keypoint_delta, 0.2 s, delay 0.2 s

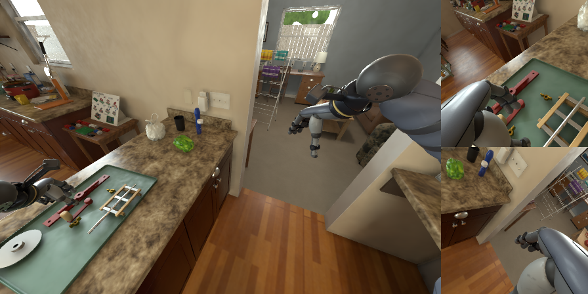R 246 255 362, 0 100 0, -12 0 99, 96, tips 15 -12 123, 21 106 124, 4 106 125, -13 107 122, -28 104 102. L -511 443 297, 17 96 23, 77 2 -64, 46, tips 15 -15 125, 24 -75 126, 6 -76 125, -10 -40 67, -21 -39 60. Base. Camera 1512, 0 61 79, 100 0 0

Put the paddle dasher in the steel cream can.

R500500500 L522585461493487562494489515t501490499i500506499m500507499r500500499l500500499 B500500500
